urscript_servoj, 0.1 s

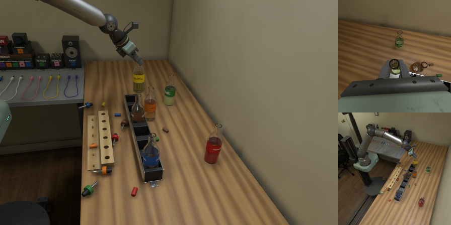R joints -20 30 -3 89 3 22 -3, 699 214 256, 59 19 -78, 31 -95 0, 25. Torso joints 511. Base. Camera 516 -839 655, 27 80 -53, 96 -27 9
servoj([-0.3465, 0.5198, -0.0448, 1.5619, 0.0562, 0.3868, -0.0454])
rq_move(196)
set_torso([0.511])
set_base([0.000, 0.000, 0.0000])

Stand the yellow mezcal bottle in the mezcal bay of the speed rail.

servoj([-0.3629, 0.4893, -0.0399, 1.6644, 0.0513, 0.3264, -0.0426])
rq_move(255)
